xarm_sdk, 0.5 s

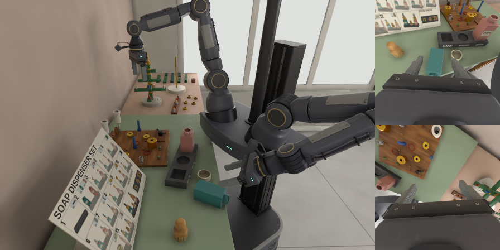R 367 -434 307, 0 0 -100, 0 -100 0, 110. L 341 218 130, 49 -66 -56, -81 -59 0, 74. Base. Camera 768 644 672, -47 -73 -50, -84 54 0
right.set_servo_cartesian([366.6, -434.2, 306.8, -179.9, 0.1, 0.0])
right.set_gripper_position(850)
left.set_servo_cartesian([341.2, 218.4, 130.2, -179.8, -55.7, -53.9])
left.set_gripper_position(575)
base.move(0.0, 0.0, 0.0)

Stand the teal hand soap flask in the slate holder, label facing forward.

right.set_servo_cartesian([366.6, -434.3, 306.6, -180.0, 0.0, 0.0])
left.set_servo_cartesian([322.0, 261.6, 92.4, -180.7, -73.9, -56.0])
